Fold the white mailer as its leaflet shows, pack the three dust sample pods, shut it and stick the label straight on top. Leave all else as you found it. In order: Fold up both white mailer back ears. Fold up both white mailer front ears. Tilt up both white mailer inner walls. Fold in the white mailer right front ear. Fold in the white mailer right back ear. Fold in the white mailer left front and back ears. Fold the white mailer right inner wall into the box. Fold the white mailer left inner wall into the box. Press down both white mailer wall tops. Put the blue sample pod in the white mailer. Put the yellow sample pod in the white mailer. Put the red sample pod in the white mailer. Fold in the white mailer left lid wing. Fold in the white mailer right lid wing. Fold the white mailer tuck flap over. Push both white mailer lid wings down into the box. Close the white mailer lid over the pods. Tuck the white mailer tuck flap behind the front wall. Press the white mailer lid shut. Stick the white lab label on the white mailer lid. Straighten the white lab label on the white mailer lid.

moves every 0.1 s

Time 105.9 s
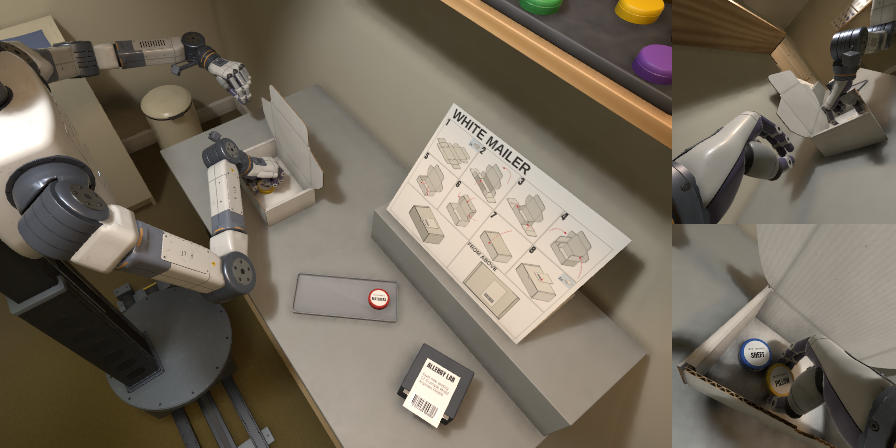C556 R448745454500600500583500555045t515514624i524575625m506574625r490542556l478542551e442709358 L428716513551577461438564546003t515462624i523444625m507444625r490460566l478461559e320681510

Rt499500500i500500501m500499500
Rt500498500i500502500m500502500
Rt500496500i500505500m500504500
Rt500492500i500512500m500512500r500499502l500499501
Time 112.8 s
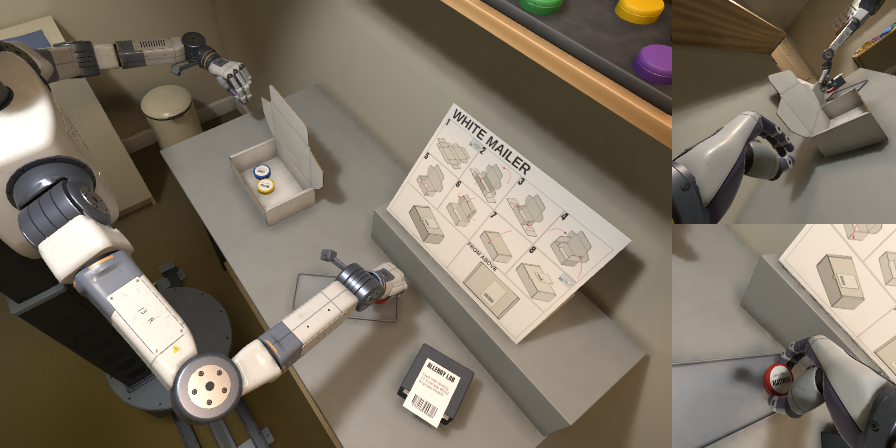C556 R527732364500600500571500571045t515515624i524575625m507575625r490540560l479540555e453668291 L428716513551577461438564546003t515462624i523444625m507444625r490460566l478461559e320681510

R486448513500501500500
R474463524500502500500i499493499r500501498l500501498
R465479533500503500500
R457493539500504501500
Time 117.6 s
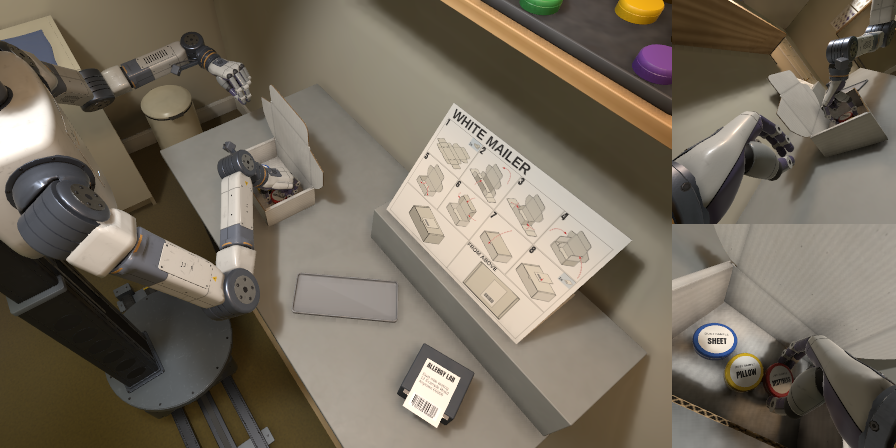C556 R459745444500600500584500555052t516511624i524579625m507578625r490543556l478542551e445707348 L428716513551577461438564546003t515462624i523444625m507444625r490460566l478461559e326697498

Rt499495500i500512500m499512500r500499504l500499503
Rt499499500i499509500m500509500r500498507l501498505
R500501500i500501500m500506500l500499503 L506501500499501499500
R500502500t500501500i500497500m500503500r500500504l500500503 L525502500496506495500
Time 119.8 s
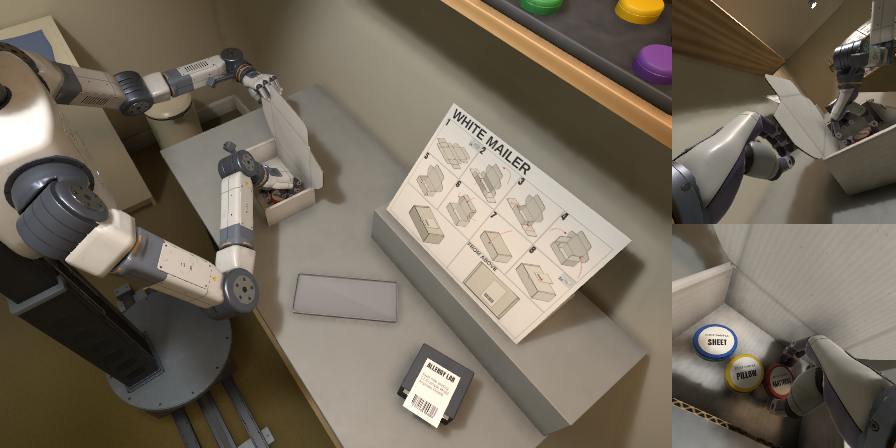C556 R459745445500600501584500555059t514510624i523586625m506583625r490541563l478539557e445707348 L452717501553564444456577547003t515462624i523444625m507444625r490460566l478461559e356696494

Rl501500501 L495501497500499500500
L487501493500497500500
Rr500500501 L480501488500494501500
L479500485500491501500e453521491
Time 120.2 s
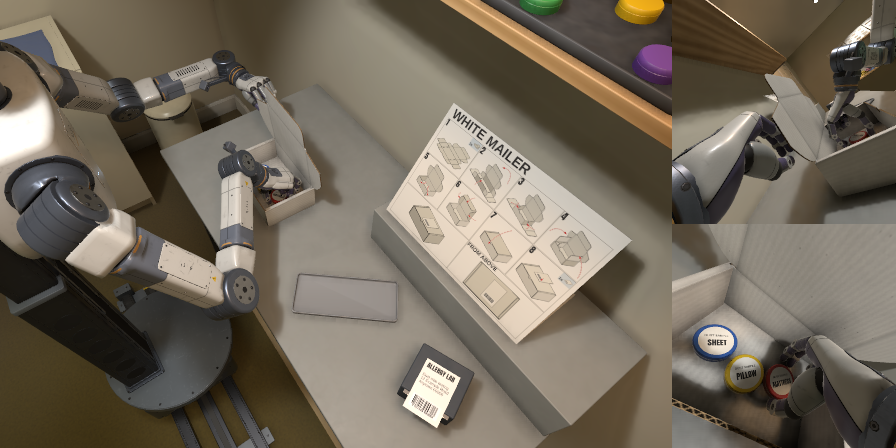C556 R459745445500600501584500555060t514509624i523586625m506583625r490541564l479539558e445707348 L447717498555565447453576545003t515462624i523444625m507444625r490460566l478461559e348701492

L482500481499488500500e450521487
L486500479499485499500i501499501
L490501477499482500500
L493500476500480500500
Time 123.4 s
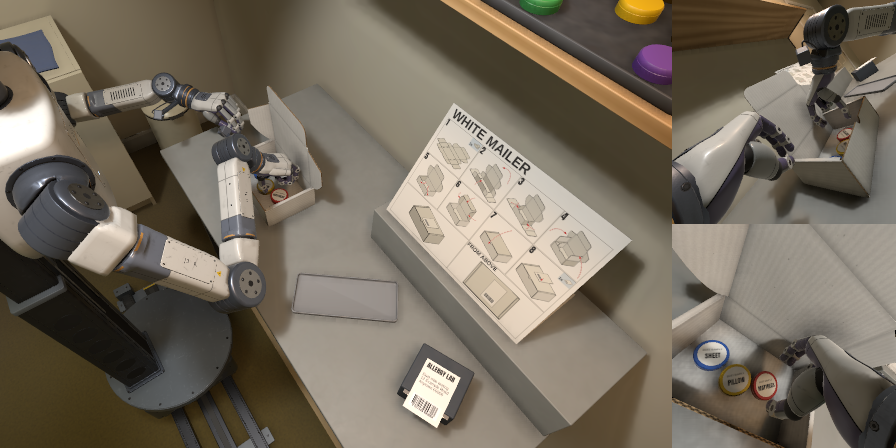C556 R459731444500600500584500555064t515507624i523586625m506586626r490540566l479539560e449705350 L427717482563574478430567524004t515463624i524444626m507444625r490460566l479461559e301704483

hold
R501479498500499500500t500506500i501494500m500495499 L501499495502503504500
R503460495501496500500 L501499491504505509500
R506460487502490499500i500494500m500495500 L502498488505506512500
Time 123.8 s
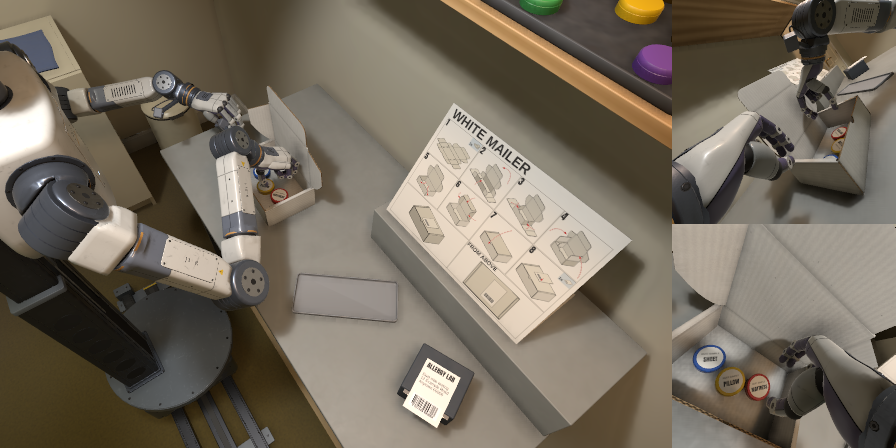C556 R460722443500600501582499557054t515512624i524581625m506582625r490540566l479539560e450703351 L427717480557579478426561529004t515463624i524444626m507444625r490460566l479461559e302702486

R509478478502484498500t500505500i500495500m500495500 L502499488505506512500
R510492472503480498500t500504500i500495500 L503499487506507512500
R511496471504479498500t500504500i500495500m500495500 L503499486506507512500
R510498472504480498500t500504500i500496500m500495500e509479446 L504499485506507512500
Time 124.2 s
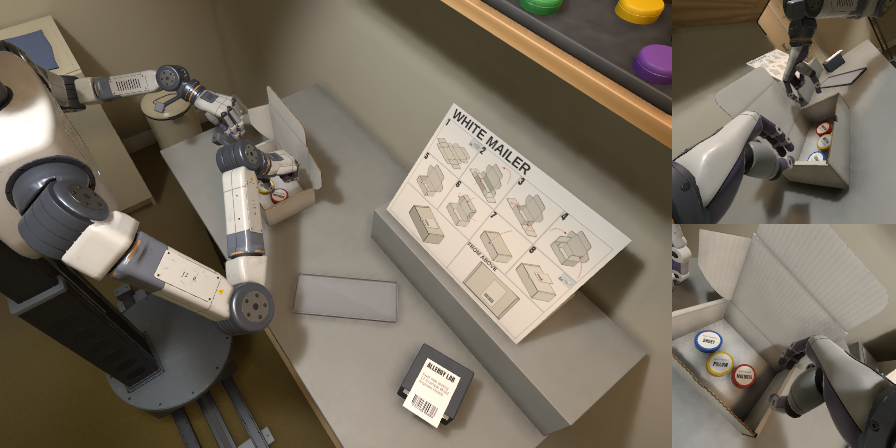C556 R464718433503600505565494576044t515516624i524575625m506577625r490540566l479539560e455698336 L427717475542589480421546539004t515463624i524444626m507444625r490460566l479461559e308698494

R511498472504480498500t500504500i500495500 L506500484506506512500
R510499472503480499500t500504500i500496500m500495500 L509501482506506512500
R511499472503479499500t500504500i500496500m500495500 L512503480506505511500
R511499472504479498500t500504500i500496500 L514503478506505510500
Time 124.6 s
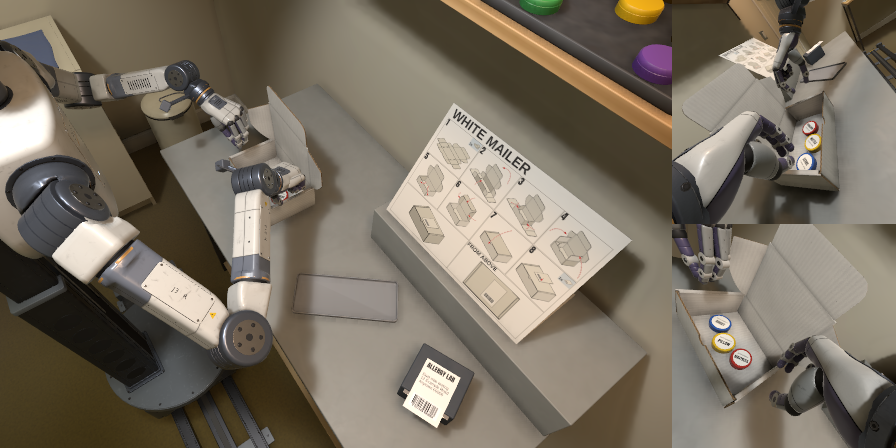C556 R468718423503599510542490590034t515521624i524570625m506570625r490540566l479539560e458688316 L430718469527595485418531548004t515463624i524444626m507444625r490460566l479461559e318697497

R512499473505480498500t500504500i500496500m500495500 L515504478506505509500
R513498474506480498500t500504500i500496500m500496500 L515505478505505509500
R515498477507481499500t500504500i500496500m500496500 L514508479505504508500
R518499481509482499500t500504500i500496500m500495500 L512513483504503507500
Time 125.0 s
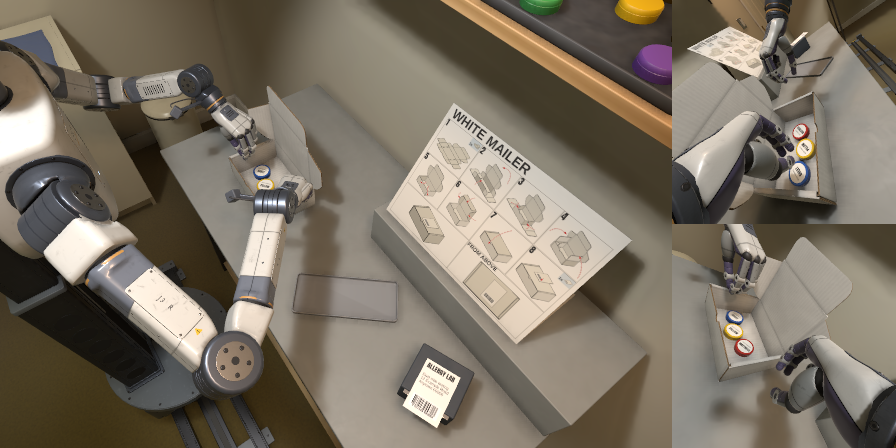C556 R473717414502598519517481597025t515525624i524565625m506566625r490540566l479539560e458675301 L436721461515598490418518555004t515463624i524444626m507444625r490460566l479461559e332699497

R521499486512483500500t500504500i500496500 L508519488503502505500
R524499491514485500500t500504500i500496500m500495500 L504524494
R526498496516487500500t500504500i500496500m500495500 L501526498
R527499500517489500500t500504500i500496500m500495500 L500526499
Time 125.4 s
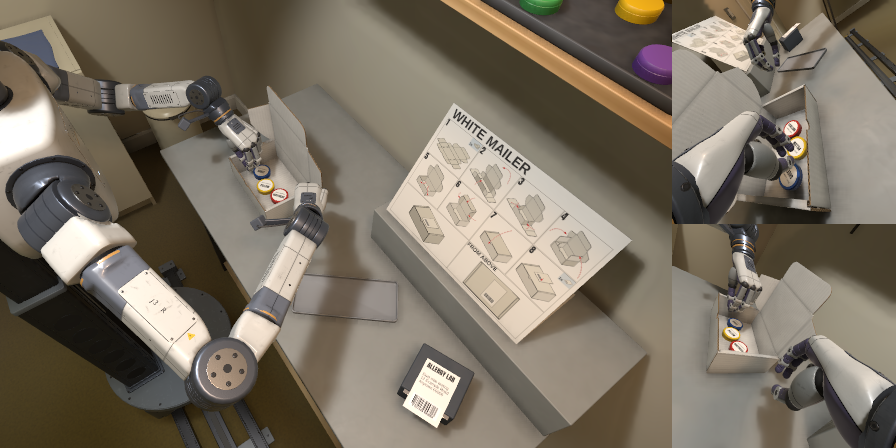C556 R482716412497593536498464593015t515530624i524560625m506560625r490540566l479539560e457669296 L437730459511599492418514556004t515463624i524444626m507444625r490460566l479461559e335701494

R527499503518489501500t500504500i500496500m500496500 L500526500
R527499503519490502500t500504500i500496500m500497500 L500526500
R527499504519489502500t499505500 L500526500
R526500507519489501500t499505500 L500523500
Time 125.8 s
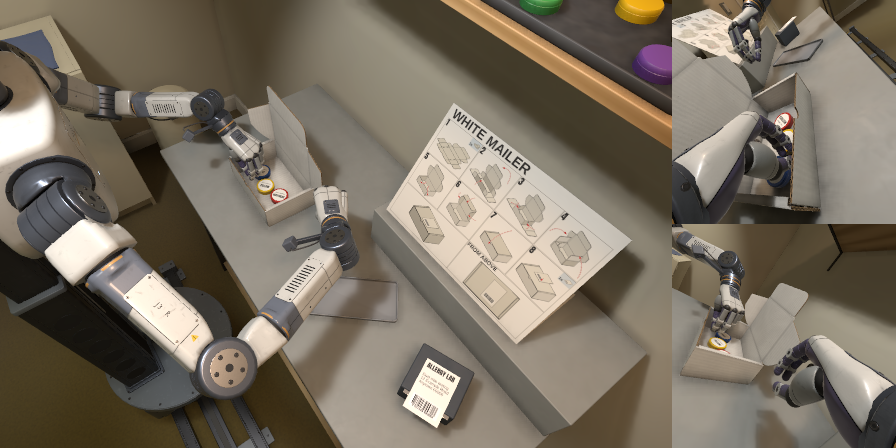C556 R492715414488582556488442581006t515535624i524556625m506556625r490540566l479539560e454681302 L437739458511599492418514556004t515463624i524444626m507444625r490460566l479461559e334703492

R524501512518489501500t500502499m500498499 L500519500
R517503523516489502500t501506498i499496499m500496499r500501498l500500498 L500516501
R510504534513488502500t500501500i500500501m501500500r499500500l501500500e513517554 L500513500
R501505543510488502500i500501500m500502501r500500501l500500501e514511557 L500512500
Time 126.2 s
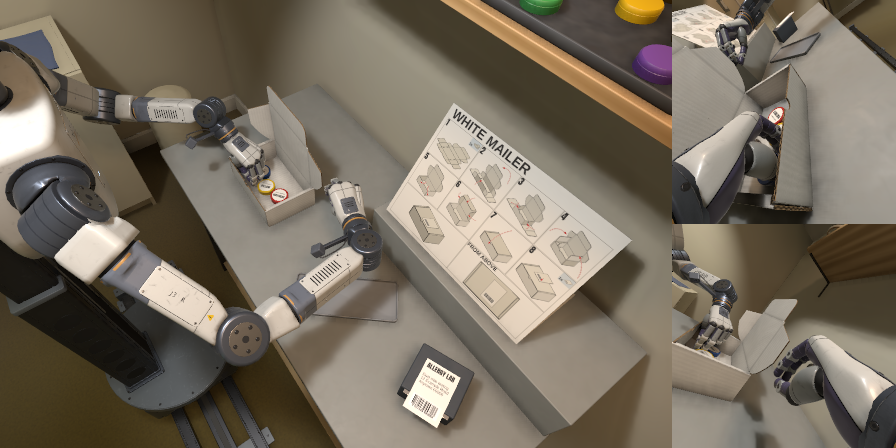C556 R497716424476568569478427564000t515539624i524555625m506554625r490540565l479539559e456692320 L437745458511599492418514556004t515463624i524444626m507444625r490460566l479461559e333705490

R496505544507490502500l500500501 L499512500
R495504531504493501500 L499513500
R499503515 Lt499500500
hold
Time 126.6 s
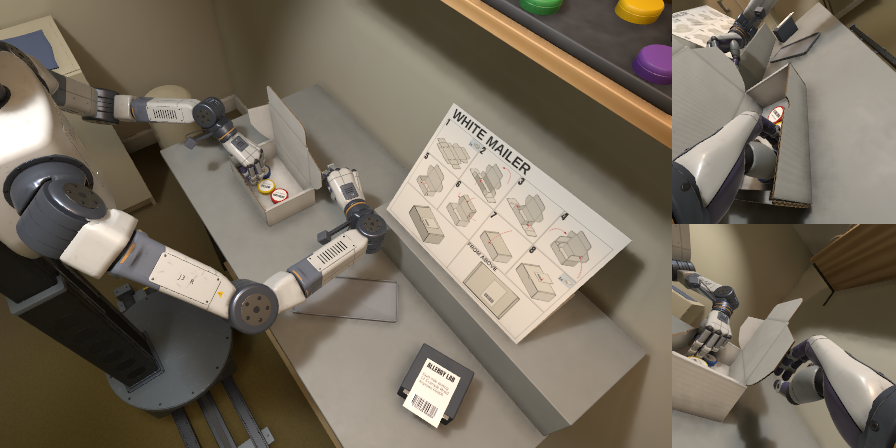C556 R495716434470564571474423559003t515538624i524556625m506556625r490540566l479539560e459694335 L437745459512599492418514556001t516460624i524444626m507444625r490460566l479461559e333705490

Lt498502501
Lt498503501
hold
R503502501 Lt499503501
R504503501 L501512499t499504502
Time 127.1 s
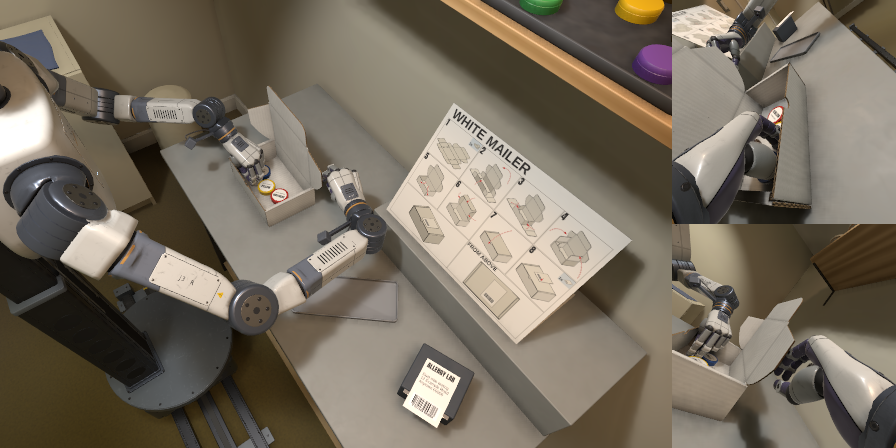C556 R495716434470564570474423559003t515538624i524556625m506556625r490540566l479539560e459694335 L437745459512599492418514556002t515460624i524444626m507444625r490460566l479461559e333705490

R505503501
Lt498504502
Lt498504501
Lt498505501
hold
R500501500
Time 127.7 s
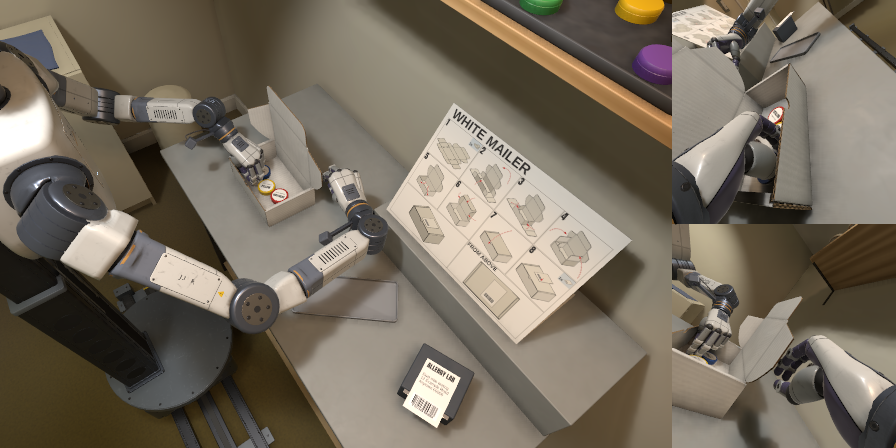C556 R496717434470564571474423559003t515538624i524556625m506556625r490540566l479539560e460693336 L437745459512599492418514556002t515461624i524444626m507444625r490460566l479461559e333705490

R494501496500501501500 Lt498505501
R488501491500502501500
R483502488500505500500
R481502489500508500500
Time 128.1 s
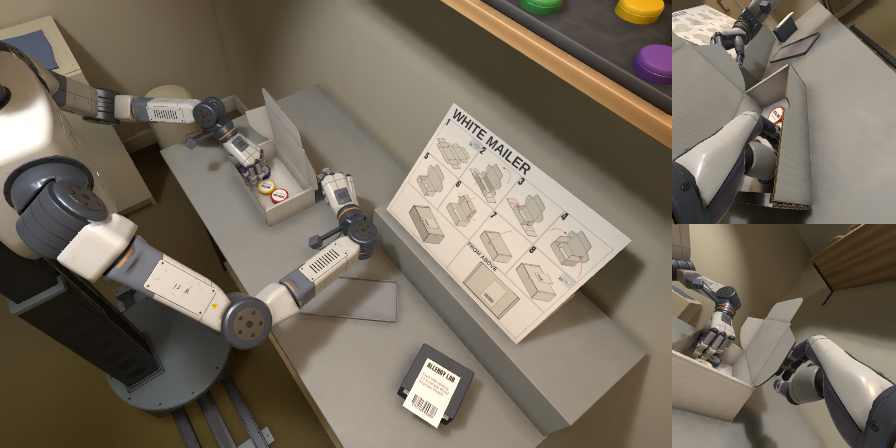C556 R491717430473564572477423560003t515538624i524556625m506556625r490540566l479539560e456695329 L437745459512599492418514556003t515462624i524444626m507444625r490460566l479461559e333705490

R480502492500510500500 Lt498506502
R480501495500512501500i500500501e480504465
R479501499500514500500
R479502502500517500500
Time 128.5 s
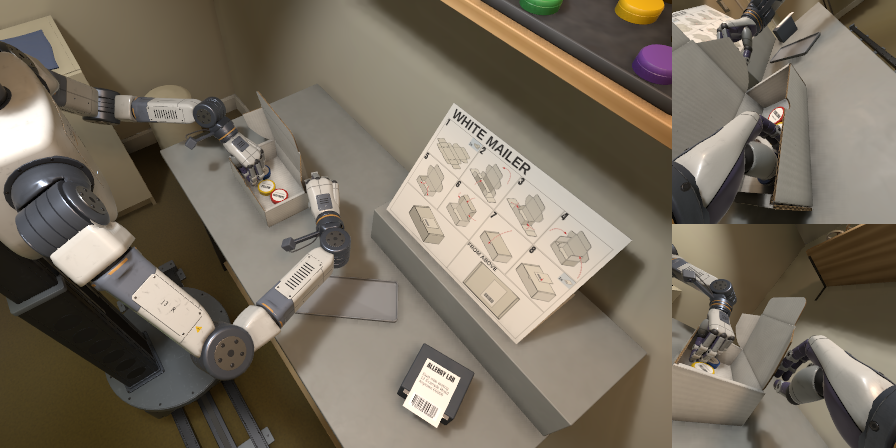C556 R484717428486565575487424563001t515538624i523552625m506556625r490540566l479539560e449697316 L437745458512599492418514556003t515462625i524444626m507444625r490460566l479461559e333705490

R479501505500519500500 Lt497505501
R480501508500519501500i502505501
R482501511501519501500
R484502513501519500500i502506501 Lt497506501
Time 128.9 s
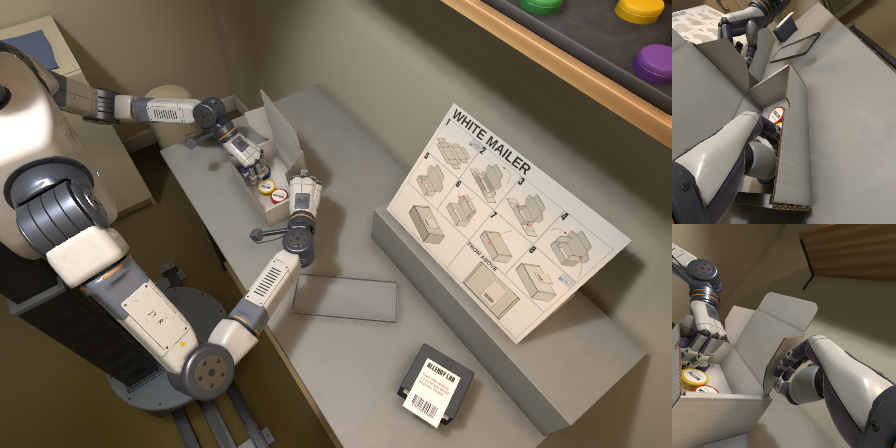C556 R477717431504564576504423564002t515538624i524554625m506556625r490540566l479539560e440699307 L437745458512599492418514556003t515462624i524444626m507444625r490460566l479461559e333705490

R486502515500520500500i502506502
R490501513500516500500
R500501505500504500500
R510501495500490500500i500503501
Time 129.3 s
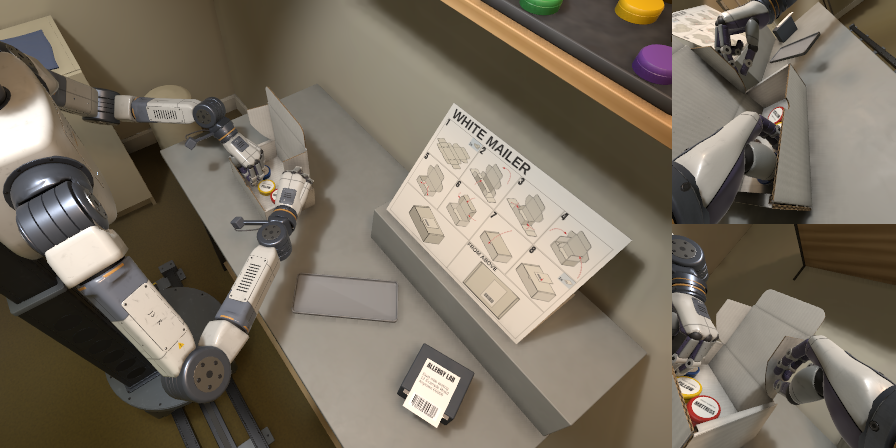C556 R474717433515564575512423563004t515538624i525557626m506556625r490540566l479539560e439699305 L437745458512599492418514556003t515462624i524444626m507444625r490460566l479461559e333705490

R517502489500482500500
R519502488500480501500e508501511
R521502490500480500500i500501500e518496515
R522501493500482500500
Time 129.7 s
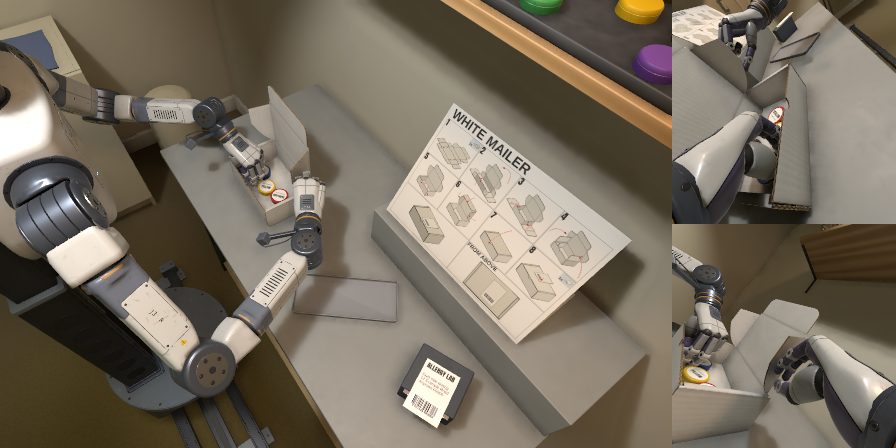C556 R480717429495564577495423564004t515538624i524558626m506556625r490540566l479539560e441700309 L437745458512599492418514556003t515462624i524444626m507444625r490460566l479461559e333705490

R515501496500488500500
Ri500498500 Lt498507502
R502502501i500498499
Ri499497499
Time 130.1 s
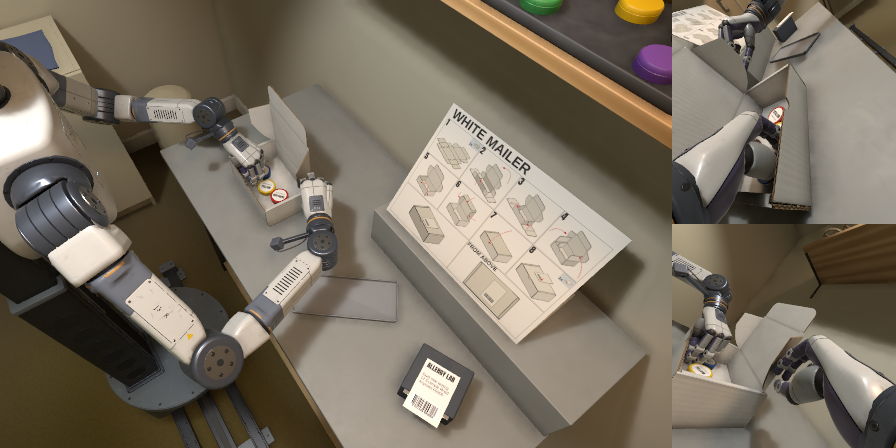C556 R482717428490564576491423563003t515538624i524556626m506556625r490540566l479539560e444699312 L437745458512599492418514556003t515462624i524444626m507444625r490460566l479461559e333705490

hold
R506496497496500500500t500491500i500509500m500509500
R514484489489501500500
R521472483483503499500
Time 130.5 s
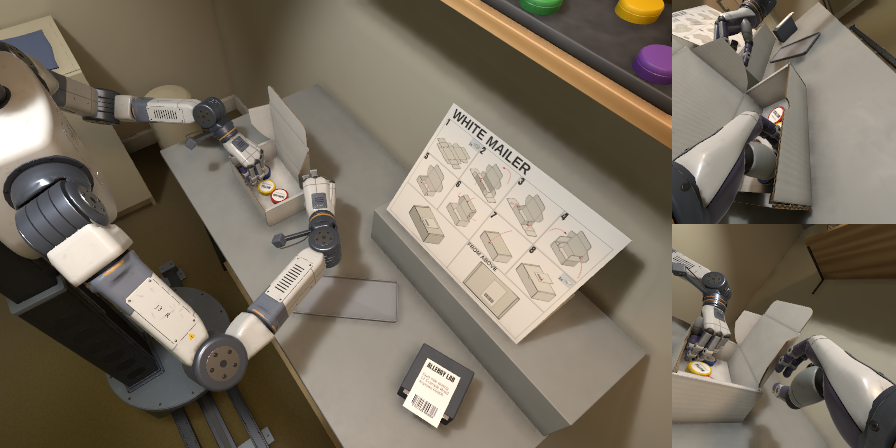C556 R485713425491570571491429570018t515531624i524563625m506564625r490540566l479539560e447696310 L437745459512599492418514556003t515462624i524444626m507444625r490460566l479461559e333705490

R521466483480504499500
R515465489481507499500 Lt498508502
R506463498483511501500
R498463506486515502500
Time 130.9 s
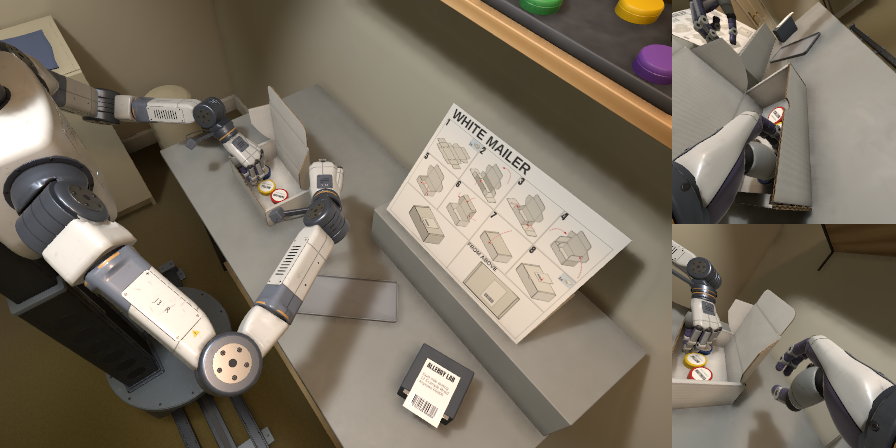C556 R489700421498585552499448585021t515529624i524565625m506565625r490540566l479539560e458675302 L437745458512599492418514556003t515462624i524444626m507444625r490460566l479461559e333705490

R493462510488516503500
R491463511489517503500 Lt497508502
R492463512488517503500
R493463513488518502500
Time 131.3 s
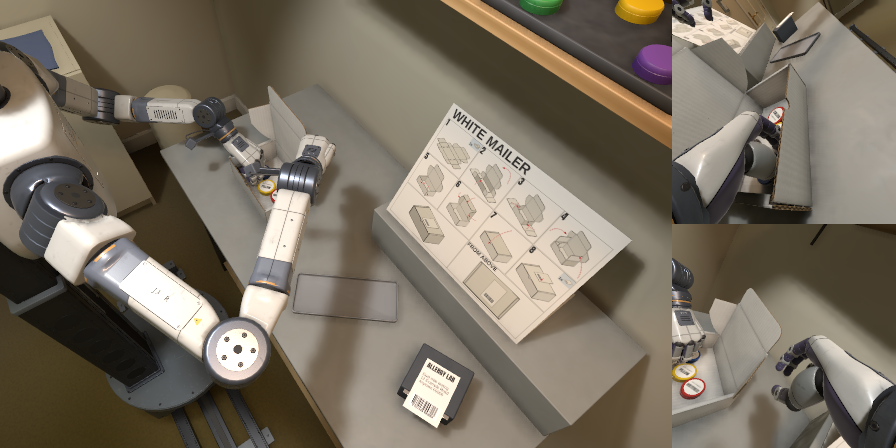C556 R485686424505592538519462590021t515529624i524565625m506565625r490540566l479539560e465662303 L437745458512599492418514556003t515462624i524444626m507444625r490460566l479461559e333705490

R492464516489519502500
R490467518492520501500
R488473522495521500500
R487480525498521498500 Lt498508502
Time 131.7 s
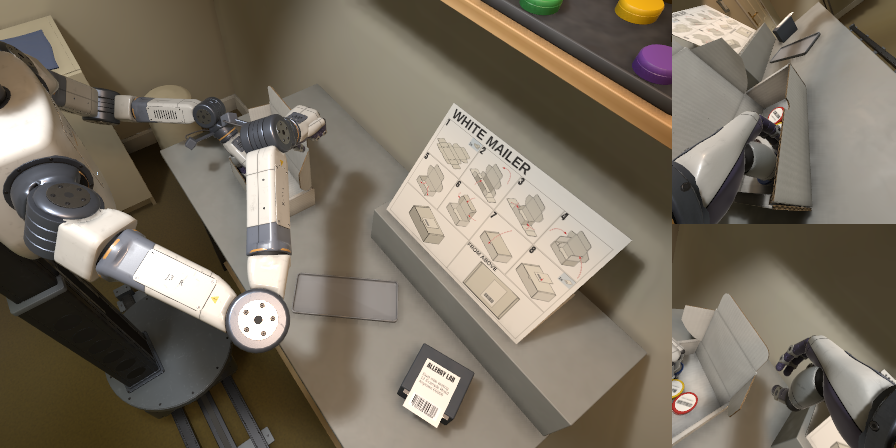C556 R481674430513595527542470586021t515529624i524565625m506565625r490540566l479539560e471662316 L437745458512599492418514556003t515462624i524444626m507444625r490460566l479461559e333705490

R485488528502520497500
R484493530504519495500e510511550
R483497530506519494500e506512553
R483498531507519494500
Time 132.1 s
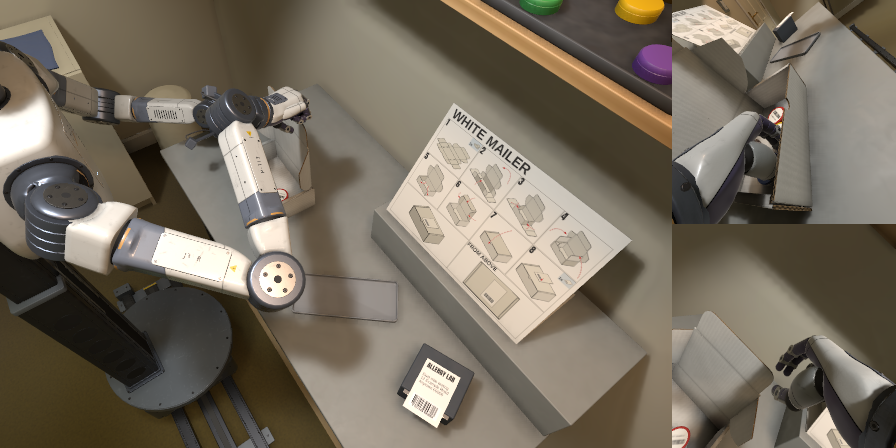C556 R475670440527592528560462570021t515529624i524565625m506565625r490540566l479539560e475666335 L437745458512599492418514556003t515462624i524444626m507444625r490460566l479461559e333705490

R483499531507519494500
R486502531506518494500
R491509530505516494500 Lt498507502
R496514526504513495500
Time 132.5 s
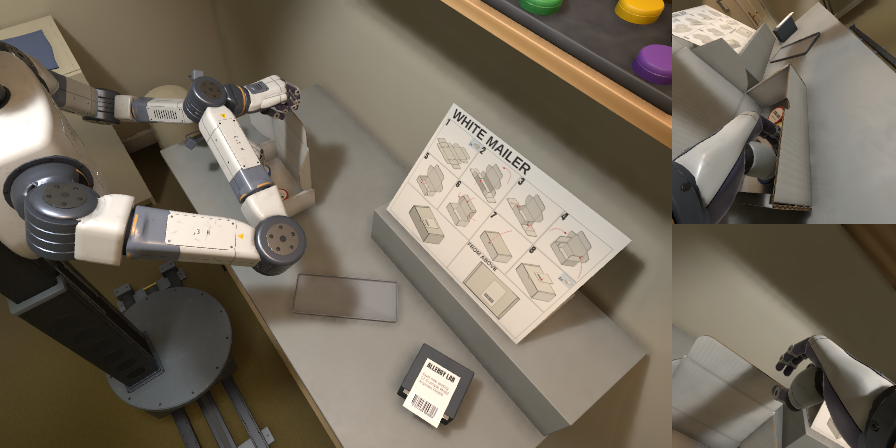C556 R469671451540588528571452551021t515529624i524565625m506565625r490540566l479539560e473672356 L437745458512599492418514556003t515462625i524444626m507444625r490460566l478461559e333705490

R500511515
R502505506
Lt497508501
Lt497509501
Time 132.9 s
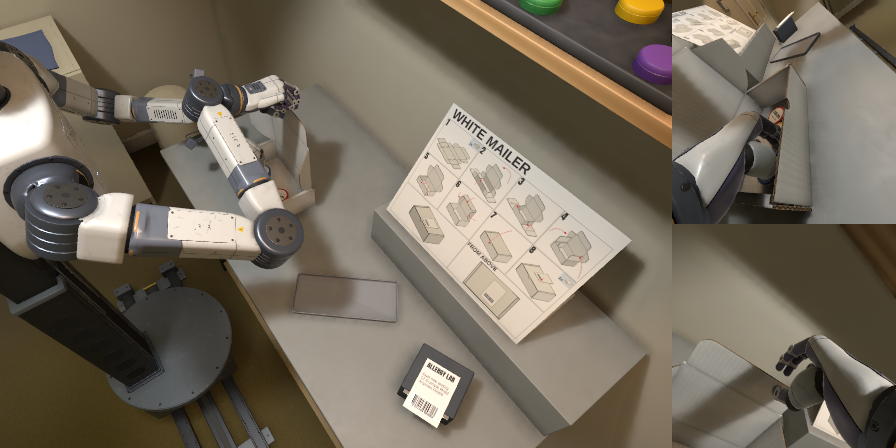C556 R469673453542586527572450548021t515529624i524565625m506565625r490540566l479539560e471674361 L437745458512599492418514556003t515462625i524444626m507444625r490460566l479461559e333705490

hold
R505506503500501500500
R509511505 Lt498508502
R511516506e499503496
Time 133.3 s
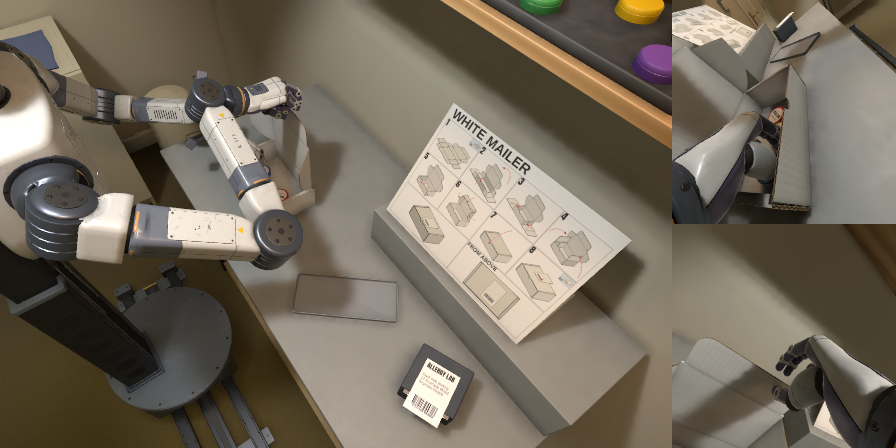C556 R471675454543586527572450547021t515529624i524565625m506565625r490540566l479539560e471674361 L437745458512599492418514556003t515462624i524444626m507444625r490460566l479461559e333705490

R511516506e500503495
R508512504e500502496 Lt498507502
hold
hold
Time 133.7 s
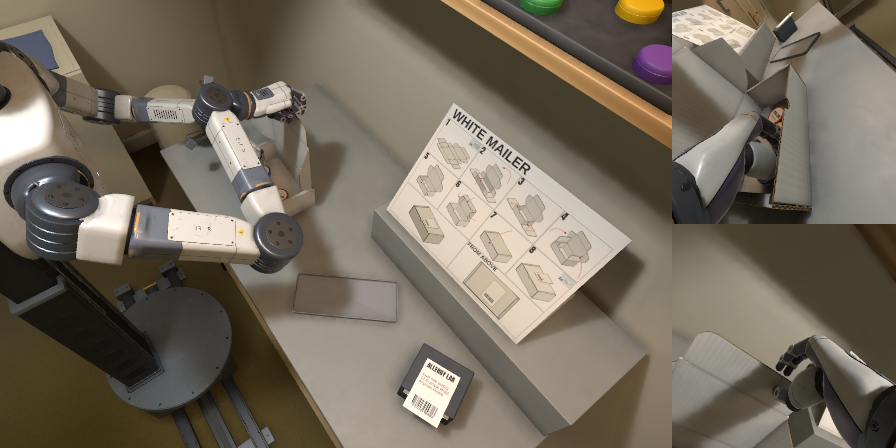C556 R473678455543586527572450547021t515529624i524565625m506565625r490540566l479539560e471675360 L437745458512599492418514556003t515462624i524444626m507444625r490460566l479461559e333705490

hold
R502501501
hold
R502501502
R502500502
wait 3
Rt500505500i500495500m500495500
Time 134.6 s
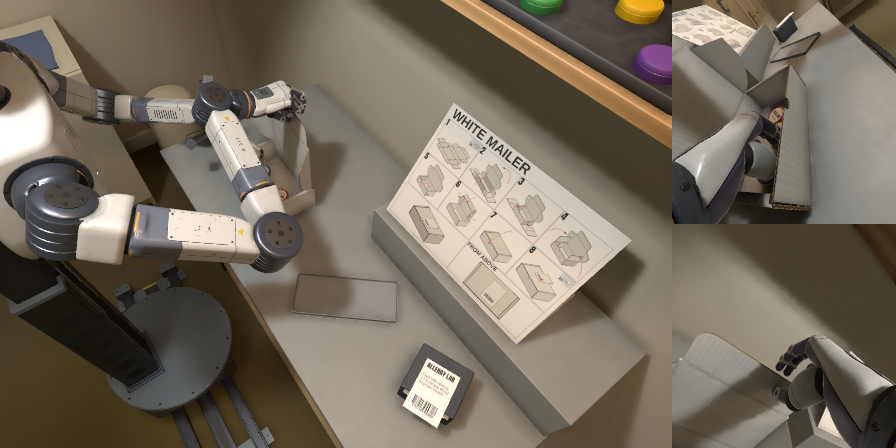C556 R473678456543586527572450547021t515529624i524565625m506565625r490540566l479539560e471675360 L437745458512599492418514556003t515462624i524444626m507444625r490460566l479461559e333705490

hold
Rt500505500i500495500m500495500
Rt500504500i500495500m500494500
Rt500504500i500495500m500495500
